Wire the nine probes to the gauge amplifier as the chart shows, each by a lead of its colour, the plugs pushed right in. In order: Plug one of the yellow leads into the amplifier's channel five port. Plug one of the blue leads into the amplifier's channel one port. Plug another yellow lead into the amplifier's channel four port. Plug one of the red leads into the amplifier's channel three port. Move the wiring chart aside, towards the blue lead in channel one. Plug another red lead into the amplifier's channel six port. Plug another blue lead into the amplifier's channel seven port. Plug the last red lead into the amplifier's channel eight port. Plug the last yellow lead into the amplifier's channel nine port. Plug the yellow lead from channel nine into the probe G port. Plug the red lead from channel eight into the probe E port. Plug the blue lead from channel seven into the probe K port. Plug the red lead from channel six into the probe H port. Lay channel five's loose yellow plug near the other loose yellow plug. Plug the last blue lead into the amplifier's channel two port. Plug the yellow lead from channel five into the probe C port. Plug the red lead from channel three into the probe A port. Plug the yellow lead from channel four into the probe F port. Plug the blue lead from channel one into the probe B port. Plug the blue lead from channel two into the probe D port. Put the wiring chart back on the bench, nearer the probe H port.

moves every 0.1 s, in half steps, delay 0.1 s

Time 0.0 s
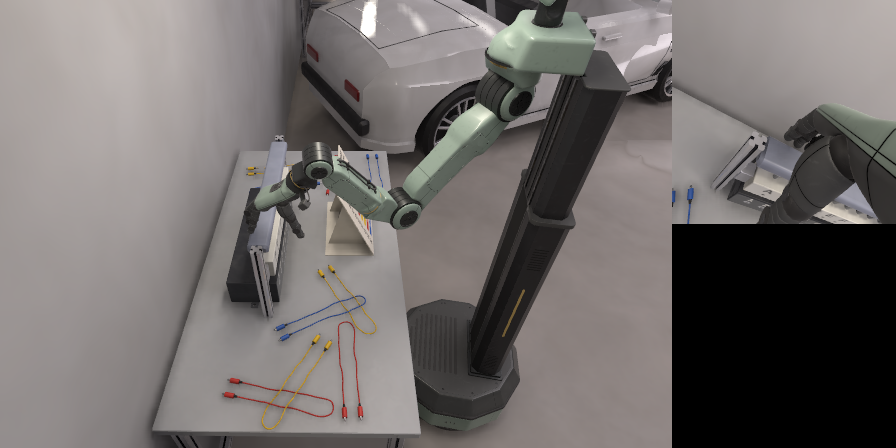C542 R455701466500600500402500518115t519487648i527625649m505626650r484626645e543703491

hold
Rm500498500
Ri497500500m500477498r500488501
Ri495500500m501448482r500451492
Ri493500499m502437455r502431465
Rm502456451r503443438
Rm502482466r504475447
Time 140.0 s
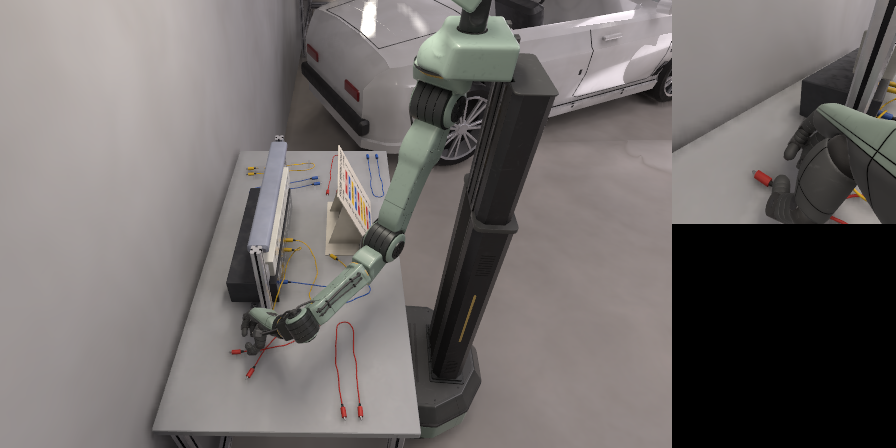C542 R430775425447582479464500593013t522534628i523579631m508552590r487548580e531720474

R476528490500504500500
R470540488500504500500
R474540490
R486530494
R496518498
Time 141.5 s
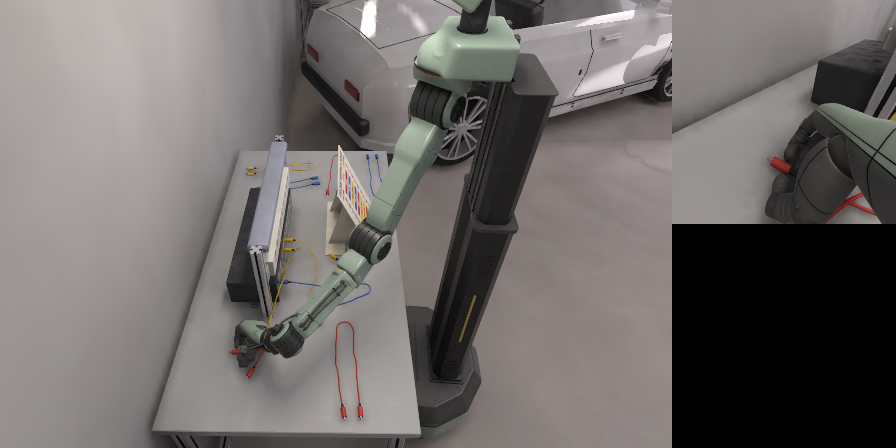C542 R423786422451585482466500594012t523534628i523579630m508552590r486548579e520710464

hold
Rt500503500i501495500
Rt500502501i501495501
hold
Rt499502500i500495500
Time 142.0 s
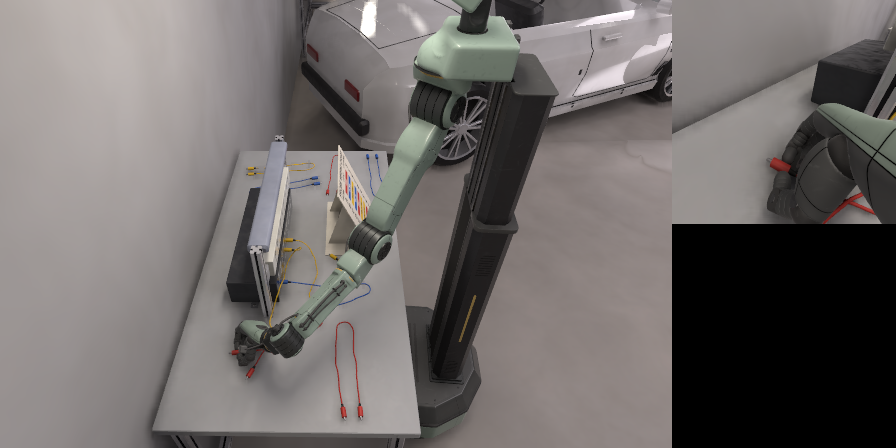C542 R423786422451585482466500594004t523539628i525571631m508552590r486548580e520710464

Rt500499500i500499499
Rt500505497i501494496m500500498r500500498
R500500500t501512494i502488493m500499496r500500496
R500496500t501517492i503484491
R500490500i503485492m500500496r500500496
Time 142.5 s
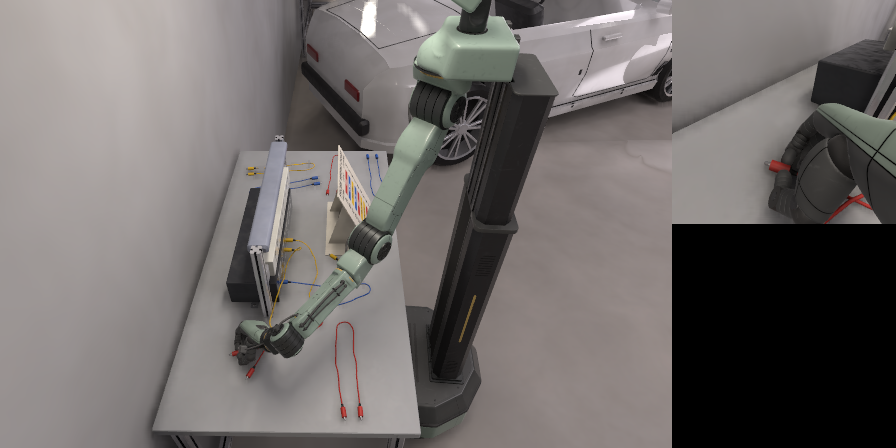C542 R423786422451586482466500594000t522540627i525567629m508552587r486548577e520710464

R502476500t501511496i502489495m500500496r500500497
R504460502t501507498i501492497m500500496r500500497
R506450502m500500496r500501497
R508446504t502509496i502491495m500500496r500501497
R508454504t502511495i502489494m500500496r500501497
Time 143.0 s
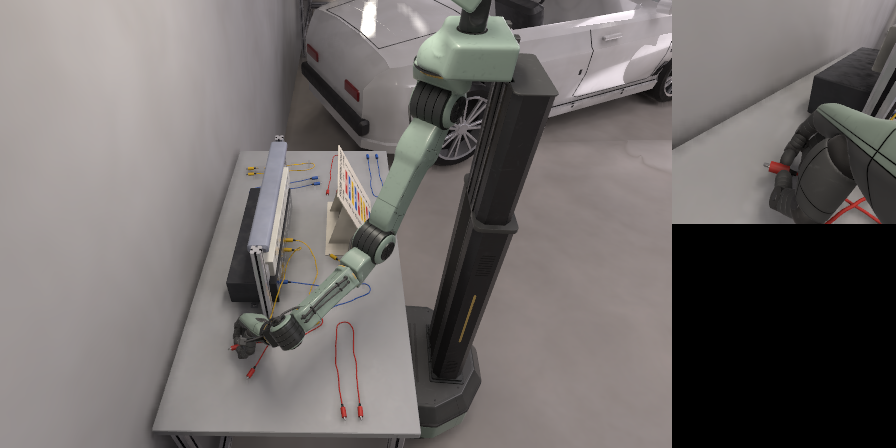C542 R424776423451585482466500594000t522540628i525566631m508552580r486549572e523713467

R506470502t502513493i502488492m500501497r500501497
R504484500t502515493i502486491r500501497
Rt502514493i502487492m500502498r500501498
Rt501510495i501491494r500501498
R500500502t501507497i501493496r500502499
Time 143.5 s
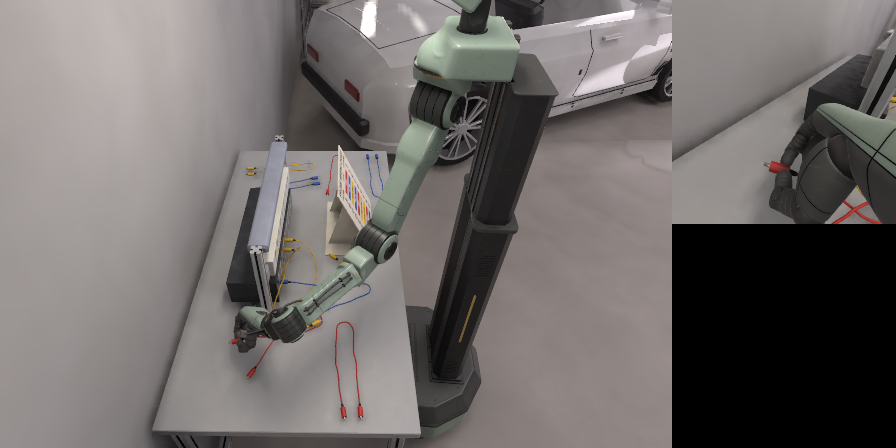C542 R426770423451585482466500594000t522541628i525566630m508554576r486551568e525715469

hold
B497500500
R500500500 B489500500
B478500500
B466500500
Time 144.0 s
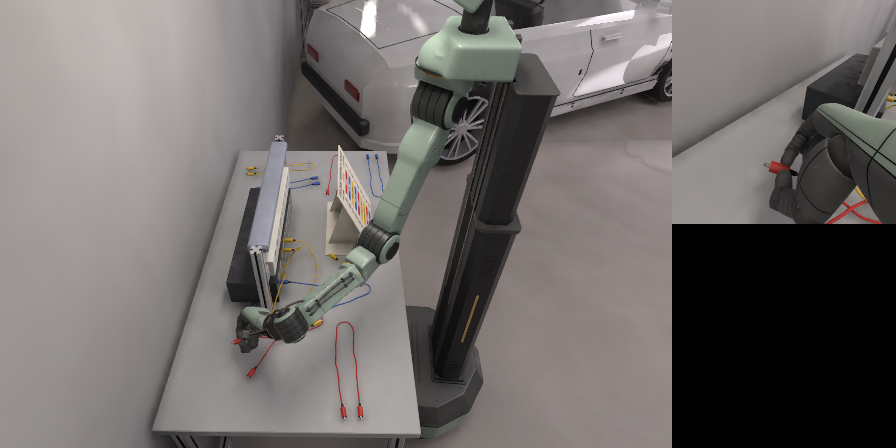C542 R428771423452586482466500594001t522540628i525566630m508554575r486552567e527715469

B457500500
B451500500
B447500500
B445500499
B447500499
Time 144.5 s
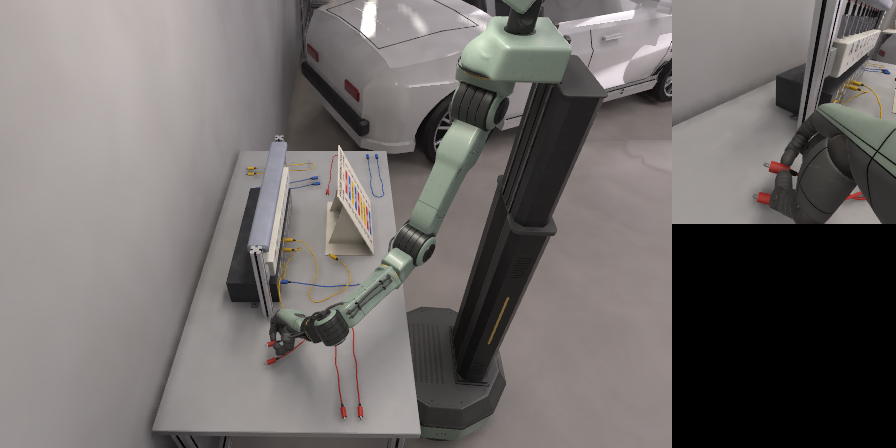C542 R455770421451585482466500594001t522540628i525566630m508554575r486552567e551715467

B451500500
B458500500
B467500500
B477500500
B489500500
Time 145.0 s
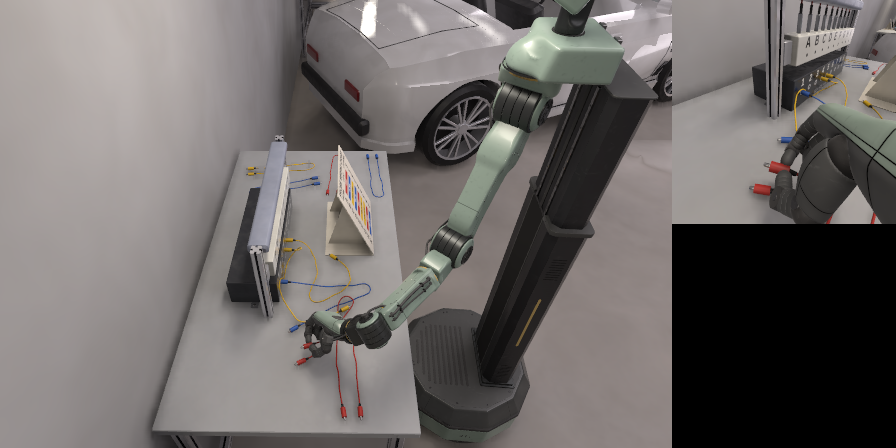C542 R479770419451585482466500594001t522540628i525566630m508554575r486552567e576715465

hold
hold
R500490502500500500500 B500500500
R508472506500502504500
R514452510502504508500
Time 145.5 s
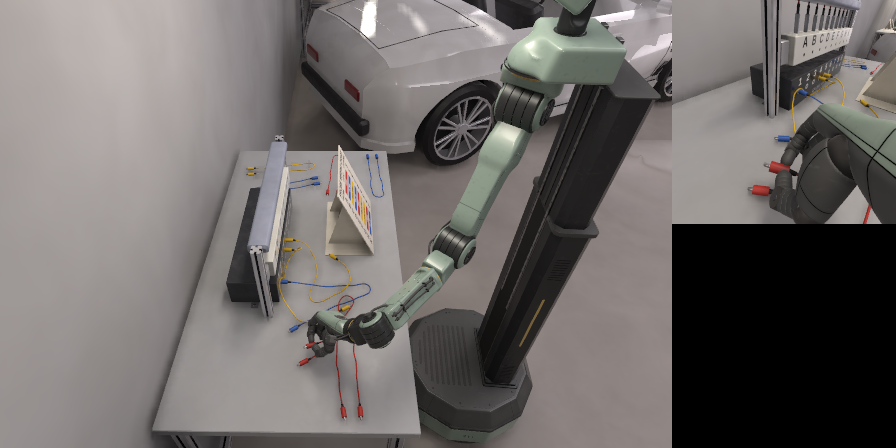C542 R480768419451585483467500594001t522540628i525566630m508554575r486552567e579715465

R516438512504504508500t502508496i502492495r500499500
R516434514502504508500
R516434516502504508500t502510495i502490494
R516430516504504510500t502512494i502489493
R518430516504504510500t502514493i502487492
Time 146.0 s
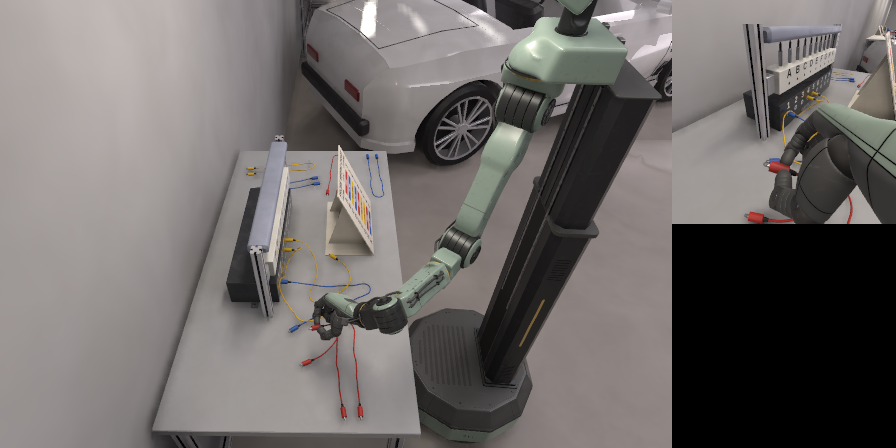C542 R484751423444581486470496595001t522540628i525566630m508554575r486552567e584719468

R520430516502504510500t502516492i503485491
R518430516502504510500t502518491i501484489
R518432518502506508500
R518432516502506508500t503519491i503482489
R518430516502504510500
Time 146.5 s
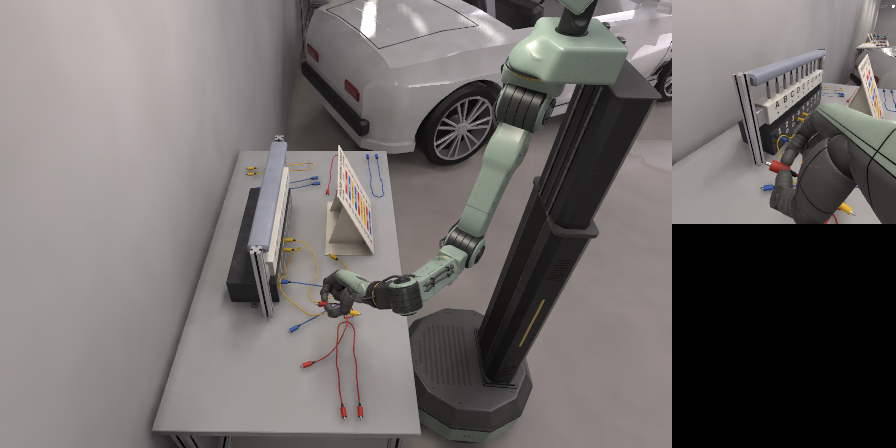C542 R489731428436576490475492596000t522541628i525566630m508554575r486552567e587720469

R518430516502504510500
R518432518502504508500
R518432516502504508500
R518432516502504510500
R518432516502504510500
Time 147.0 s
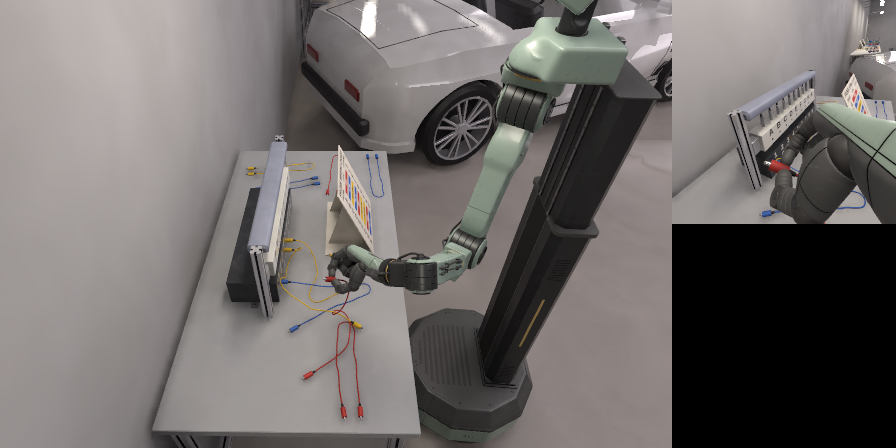C542 R494711433430571493478488597000t522542628i525567631m508554575r486552567e589720468

R520432516502504508500
R520432516502506508500
R518434516502506510500
R518432516502504510500
R518432518502504508500
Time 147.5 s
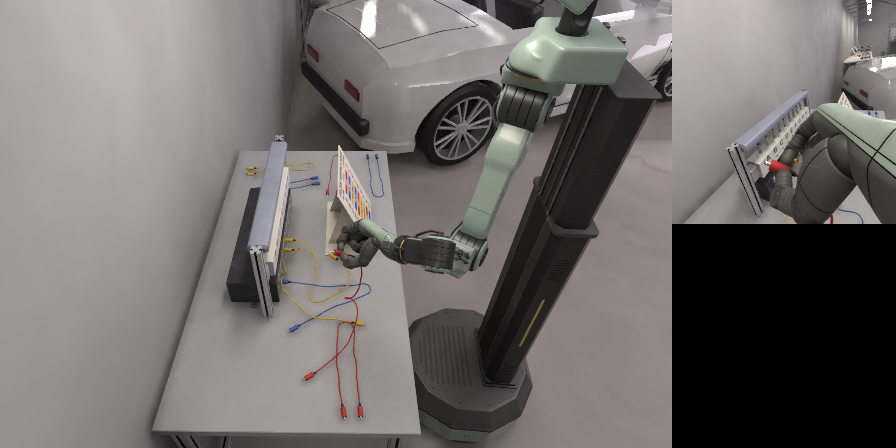C542 R500692438424565497483485597000t522542628i525567631m508554575r486552567e588719465

R520432518502504508500
R520434516500504510500
R520434516500506510500
R520434518502506508500
R520432518502504508500
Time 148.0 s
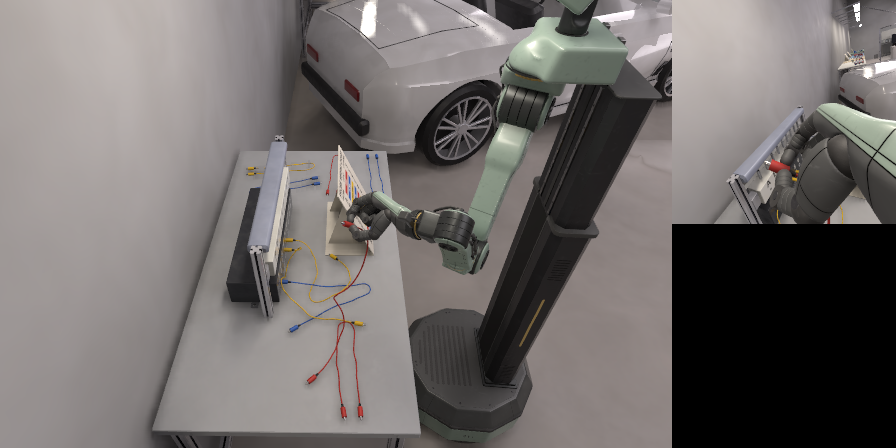C542 R505673443419558500489483598000t522542628i525567631m508554575r486552567e587715459

R522432518500504508500
R522434518500504508500
R522434518502506508500
R522434518502506510500
R522434518500504510500
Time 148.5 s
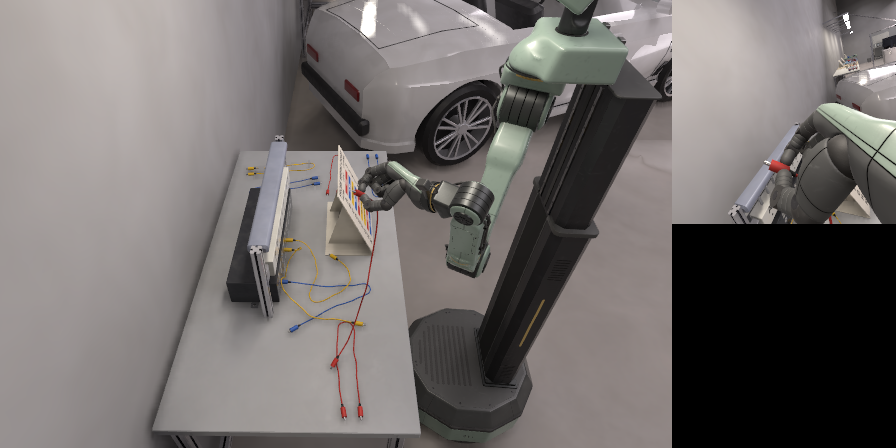C542 R511653448415552504494482598000t522542628i525567631m508554575r486552567e584710451

R522434520500504508500
R524434520500506508500
R524434518500506508500
R524434518502504508500
R522438518502504508500
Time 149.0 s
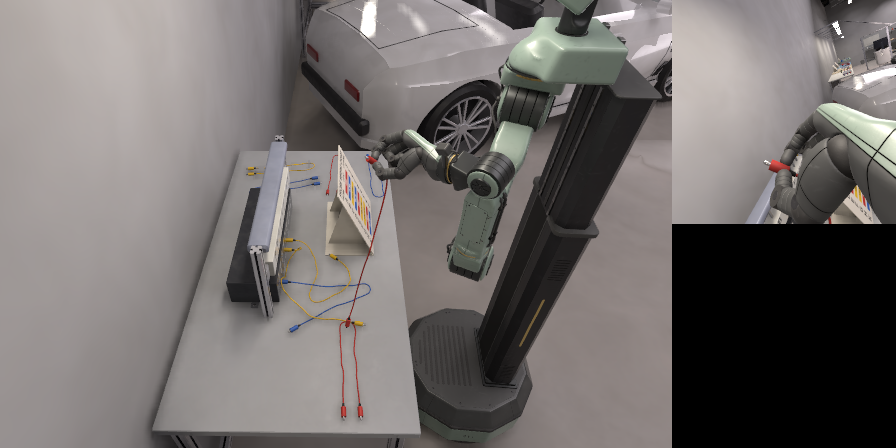C542 R518634453412546508499481598000t522542628i525567631m508554575r486552567e582701441

R516454514500504506500
R510470508
R504486504500502502500t503517491i503483489
R500496502t503512494i503486492m500500499r500501500
Rt502508497i501490495r500501499
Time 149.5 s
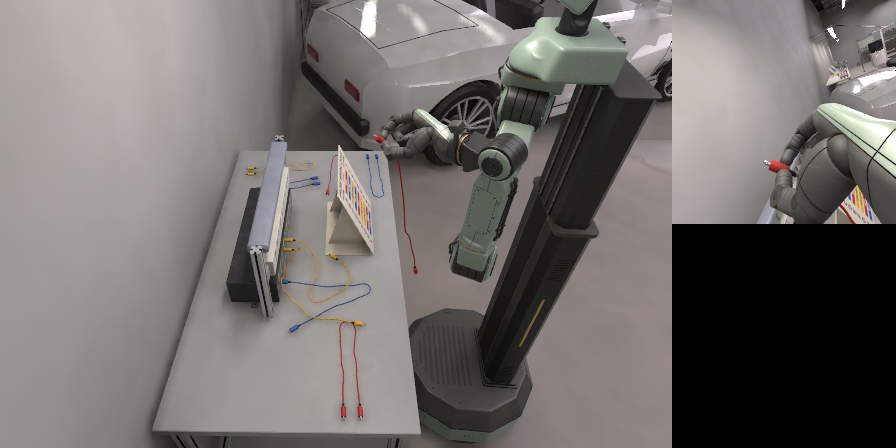C542 R521625456410543510502481598000t522542628i525567631m508554575r486552567e581694435

Rt502508496
Rm500500501r500499500
hold
hold
hold
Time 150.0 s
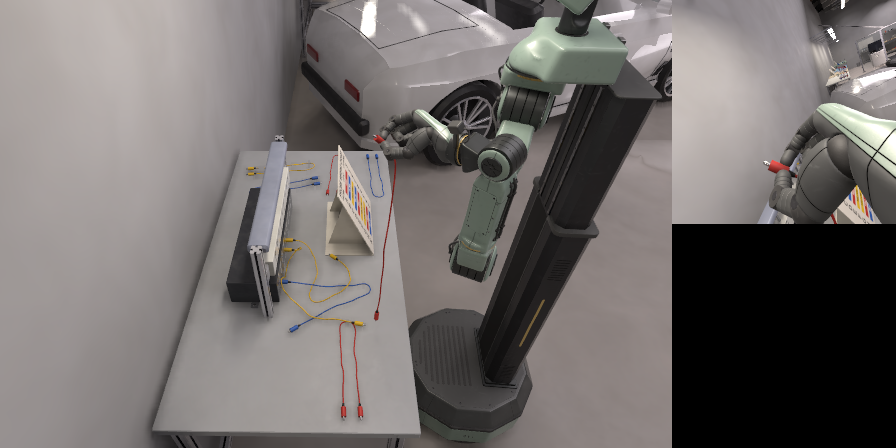C542 R521625456410543510502481598000t522541629i525566631m508554575r486551567e581695435

hold
hold
hold
hold
hold
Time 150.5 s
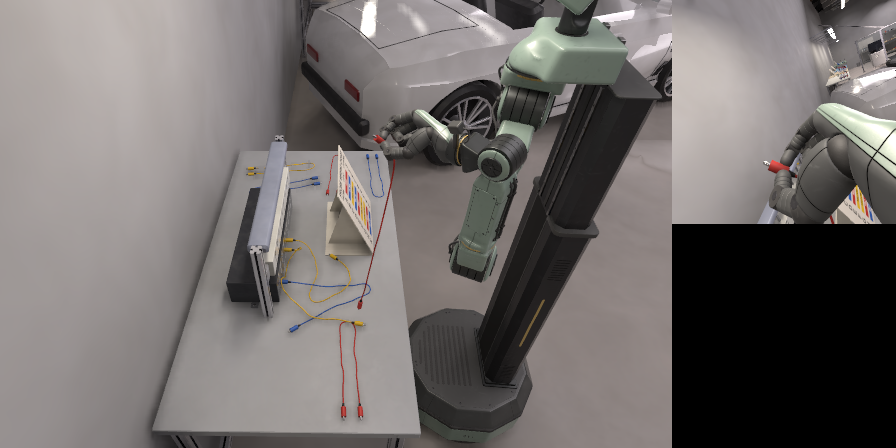C542 R521625456410543510502481598000t522541629i525566631m508554576r486551567e581695435

hold
hold
hold
hold
hold
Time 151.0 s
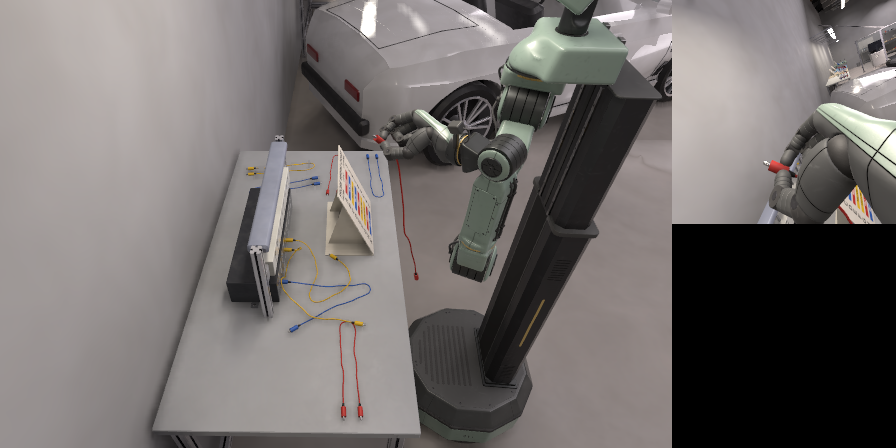C542 R521625456410543510502481598000t522541629i525566631m508554576r486551567e581695435

hold
hold
hold
hold
hold
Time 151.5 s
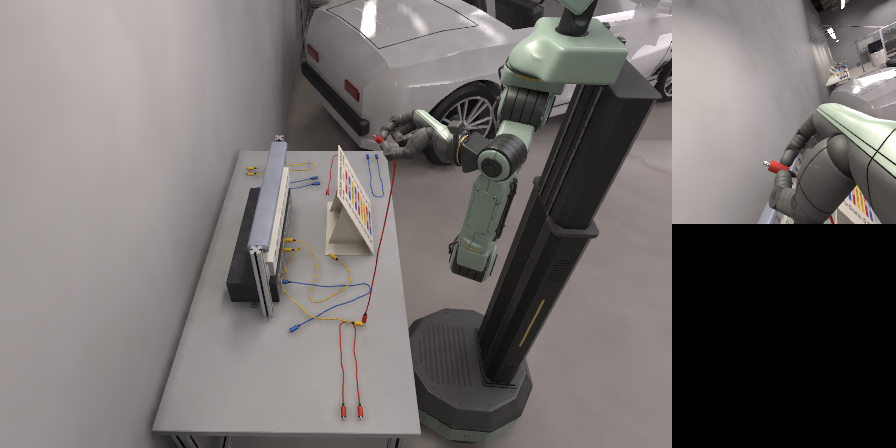C542 R521625456410543510502481598000t522541629i525566631m508554576r486551567e581695435

hold
hold
hold
hold
hold
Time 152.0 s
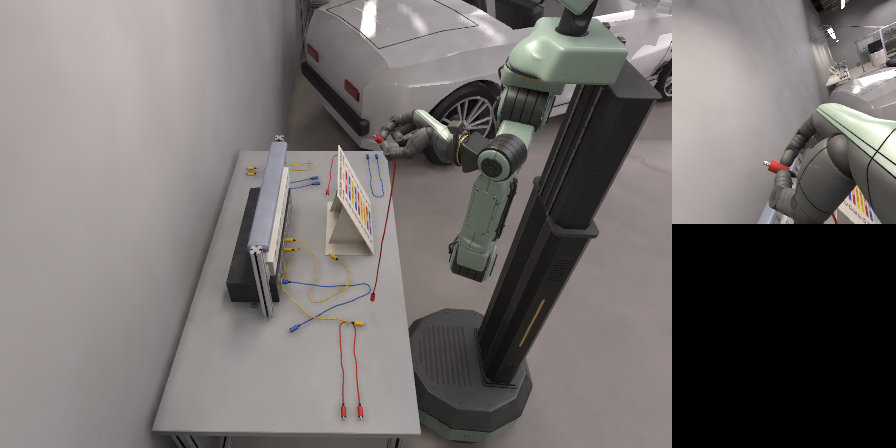C542 R521625456410543510502481598000t522541629i525566631m508554576r486551567e581695435

hold
hold
R496500496
R490500490
R488500488
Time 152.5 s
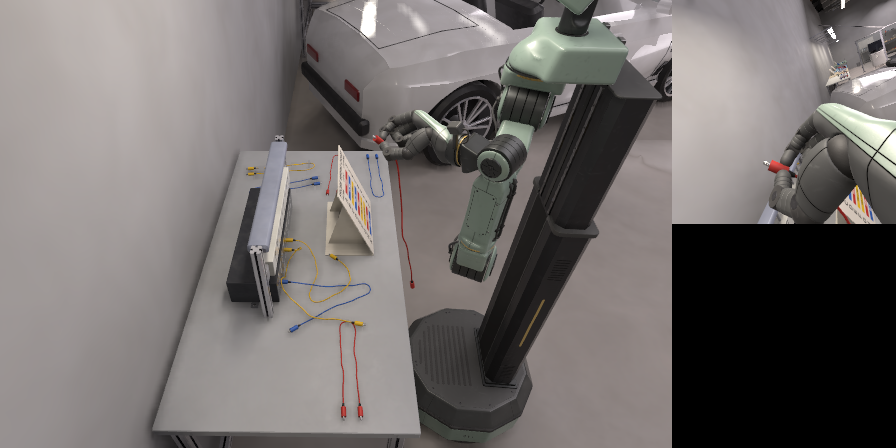C542 R521625455410543510502481598000t522541629i525566631m508554576r486551567e581695435

R488500488
R486498488
R482498484
R476500478
R470500472
